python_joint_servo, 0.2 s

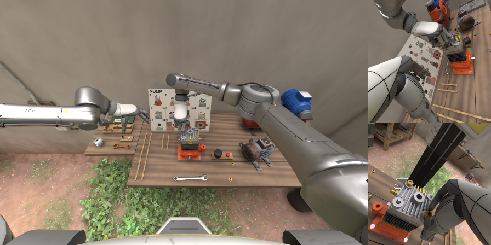R joints 75 18 -71 66 112 -99 -111, 589 7 221, -1 0 -100, -99 11 1, 11, tips 17 31 122, 18 70 124, 7 47 80, -11 44 71. L joints 69 80 -91 129 59 -30 26, 548 234 280, 0 0 -100, -62 79 0, 104, tips 9 10 133, 25 -111 135, 7 -113 136, -11 -113 132. Torso joints 845. Base. Head 0 49. Camera 135 2 781, 66 0 -75, 0 -100 0
right.servo_j([1.317, 0.309, -1.244, 1.145, 1.948, -1.736, -1.942])
right.gripper.move(0.011)
right.move_thumb(0.017, 0.031, 0.122)
right.move_index(0.018, 0.070, 0.124)
right.move_middle(0.007, 0.047, 0.080)
right.move_ring(-0.011, 0.044, 0.071)
left.servo_j([1.198, 1.397, -1.580, 2.257, 1.036, -0.530, 0.462])
left.gripper.move(0.104)
left.move_thumb(0.009, 0.010, 0.133)
left.move_index(0.025, -0.111, 0.135)
left.move_middle(0.007, -0.113, 0.136)
left.move_ring(-0.011, -0.113, 0.132)
torso.move(0.845)
base.move(0.000, 0.000, 0.000)
head.move(0.001, 0.850)

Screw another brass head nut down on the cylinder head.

right.servo_j([1.318, 0.308, -1.245, 1.147, 1.946, -1.731, -1.929])
right.gripper.move(0.010)
right.move_thumb(0.016, 0.032, 0.122)
right.move_index(0.018, 0.069, 0.124)
right.move_ring(-0.011, 0.044, 0.070)
left.servo_j([1.198, 1.399, -1.581, 2.256, 1.037, -0.527, 0.460])
left.gripper.move(0.103)
left.move_index(0.025, -0.112, 0.135)
